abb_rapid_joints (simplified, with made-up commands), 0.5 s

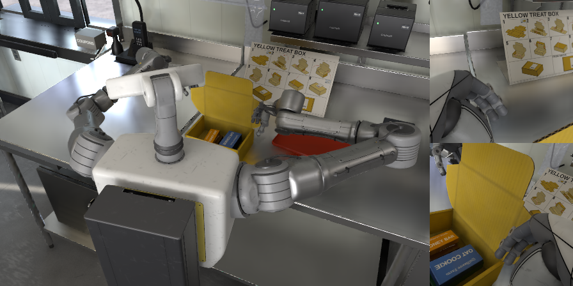R joints 67 71 -73 132 49 -47 79, 591 -121 157, -2 34 -94, 94 32 9, 53, tips 13 16 134, 25 85 135, 7 85 135, -11 86 131. L joints 56 49 -34 86 80 -64 37, 774 204 170, -14 -55 -83, -98 19 3, 54, tips 13 -16 134, 25 -86 135, 7 -86 135, -11 -86 131. Torso joints 735. Base. Camera -537 -280 973, 75 22 -62, 27 -96 -1
T_ROB_R: MoveAbsJ [67.5,70.7,-72.6,131.6,48.7,-46.6,78.7], v10, fine, tool0;
T_ROB_R: g_MoveTo 53.2;
T_ROB_R: Set_thumb [12.9,16.0,134.0];
T_ROB_R: Set_index [25.4,85.2,135.4];
T_ROB_R: Set_middle [6.9,85.4,134.9];
T_ROB_R: Set_ring [-11.2,85.7,131.3];
T_ROB_L: MoveAbsJ [56.1,48.9,-33.7,85.8,80.0,-63.6,36.8], v10, fine, tool0;
T_ROB_L: g_MoveTo 53.7;
T_ROB_L: Set_thumb [12.9,-16.1,134.1];
T_ROB_L: Set_index [24.8,-85.9,135.1];
T_ROB_L: Set_middle [6.7,-86.0,135.1];
T_ROB_L: Set_ring [-11.1,-85.8,130.9];
Set_torso [734.6];
Set_base [0.0,0.0,0.0];

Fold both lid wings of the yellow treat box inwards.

T_ROB_R: MoveAbsJ [64.3,75.8,-68.2,130.3,51.3,-49.5,92.9], v150, fine, tool0;
T_ROB_R: g_MoveTo 53.6;
T_ROB_R: Set_thumb [12.4,15.1,134.0];
T_ROB_R: Set_index [25.4,85.4,135.4];
T_ROB_R: Set_middle [6.9,85.5,134.9];
T_ROB_R: Set_ring [-11.2,85.9,131.3];
T_ROB_L: MoveAbsJ [56.6,48.1,-34.1,84.5,79.1,-63.0,36.6], v20, fine, tool0;
T_ROB_L: g_MoveTo 53.8;
T_ROB_L: Set_thumb [13.1,-15.5,134.0];
T_ROB_L: Set_index [24.8,-86.0,135.1];
T_ROB_L: Set_ring [-11.0,-85.3,130.9];
Set_base [0.1,0.0,0.0];
